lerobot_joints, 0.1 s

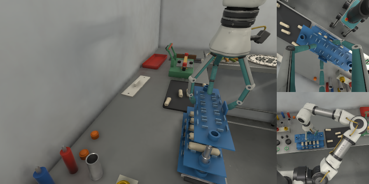R joints 136 41 -118 115 -68 84 150, 435 -138 178, 2 -11 -99, -8 99 -11, 75, tips 0 -33 198, 45 20 199, -45 20 199. Torso joints 260. Base. Camera 488 263 414, 35 -78 -52, -92 -40 -2
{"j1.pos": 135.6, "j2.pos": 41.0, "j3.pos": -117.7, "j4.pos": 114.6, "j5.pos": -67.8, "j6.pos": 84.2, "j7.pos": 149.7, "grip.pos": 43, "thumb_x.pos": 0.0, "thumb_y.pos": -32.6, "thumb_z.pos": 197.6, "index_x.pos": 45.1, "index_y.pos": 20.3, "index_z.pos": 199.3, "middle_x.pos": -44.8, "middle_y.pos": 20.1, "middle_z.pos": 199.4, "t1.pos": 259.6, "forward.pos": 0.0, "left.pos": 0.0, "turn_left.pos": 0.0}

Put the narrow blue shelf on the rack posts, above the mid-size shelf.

{"j1.pos": 135.0, "j2.pos": 40.9, "j3.pos": -117.9, "j4.pos": 114.9, "j5.pos": -68.5, "j6.pos": 83.5, "j7.pos": 150.0, "grip.pos": 34, "thumb_x.pos": 0.0, "thumb_y.pos": -33.0, "thumb_z.pos": 198.4, "index_x.pos": 30.6, "index_y.pos": 17.0, "index_z.pos": 198.2, "middle_x.pos": -30.1, "middle_y.pos": 17.8, "middle_z.pos": 198.3, "t1.pos": 259.6, "forward.pos": 0.0, "left.pos": -0.1, "turn_left.pos": 0.0}
